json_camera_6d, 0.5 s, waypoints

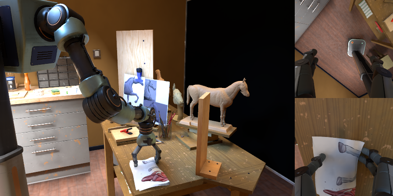R -2 296 1068, 3 96 26, 93 -12 36, 86, tips 0 -55 145, 12 51 146, -12 46 147. L -687 -264 1266, 1 97 25, 90 10 -42, 126, tips 0 75 145, 12 -74 147, -12 -74 147. Camera 1353, -1 -97 -25
{"right": {"position": [-0.002, 0.296, 1.068], "rotation": [-0.376, -0.235, 0.896, 0.926, -0.124, 0.356], "gripper": 0.086, "thumb": [0.000, -0.055, 0.145], "index": [0.012, 0.051, 0.146], "middle": [-0.012, 0.046, 0.147]}, "left": {"position": [-0.687, -0.264, 1.266], "rotation": [0.427, -0.233, 0.874, 0.904, 0.096, -0.417], "gripper": 0.126, "thumb": [0.000, 0.075, 0.145], "index": [0.012, -0.074, 0.147], "middle": [-0.012, -0.074, 0.147]}}

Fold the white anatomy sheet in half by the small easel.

{"right": {"position": [-0.002, 0.297, 1.067], "rotation": [-0.379, -0.228, 0.897, 0.918, -0.218, 0.332], "gripper": 0.070, "thumb": [0.000, -0.051, 0.146], "index": [0.012, 0.046, 0.147], "middle": [-0.012, 0.044, 0.147]}, "left": {"position": [-0.686, -0.264, 1.266], "rotation": [0.427, -0.233, 0.873, 0.904, 0.097, -0.416], "gripper": 0.126, "thumb": [0.000, 0.075, 0.145], "index": [0.012, -0.074, 0.147], "middle": [-0.012, -0.074, 0.147]}}
